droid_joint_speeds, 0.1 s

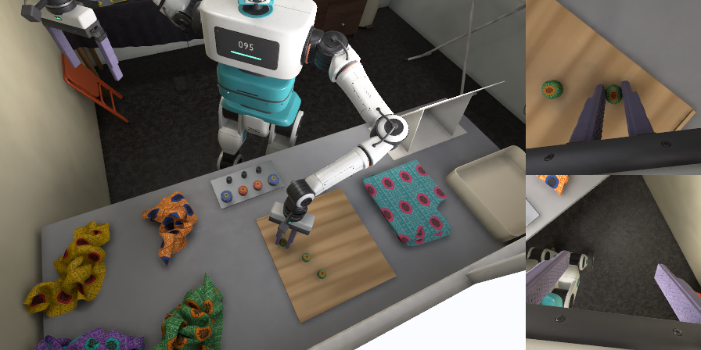R joints -12 131 32 96 -49 98 -155, 385 -356 424, 0 0 -100, 0 -100 0, 128. L joints 73 51 -94 92 -112 64 45, 538 286 26, 24 -1 -97, -3 -100 0, 24. Torso joints 382. Base. Camera 858 283 954, -50 -14 -85, -34 94 5

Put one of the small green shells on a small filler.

[0.01, -0.01, 0.00, 0.01, 0.00, 0.00, 0.00, 0.00, 0.18, 0.10, 0.08, 0.18, 0.11, 0.23, 0.00, 0.84, 0.001, 0.000, 0.000, 0.00]
